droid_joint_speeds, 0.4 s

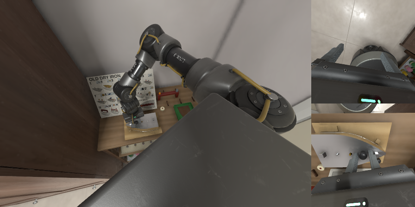R joints 90 14 -130 110 -52 -12 -164, 424 -147 879, 0 0 -100, 26 96 0, 32. L joints 0 4 128 37 2 -41 119, -58 452 487, 0 0 -100, 93 -36 0, 110. Torso joints 842. Base. Head -40 55. Camera 105 -46 1527, 44 -37 -82, -64 -77 0

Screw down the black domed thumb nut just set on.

[-0.07, 0.05, 0.11, -0.01, -0.11, -0.03, 1.01, 0.85, 0.00, 0.00, 0.00, -0.01, 0.00, 0.01, 0.00, 0.00, 0.002, 0.000, 0.000, 0.000, 0.00, 0.00]
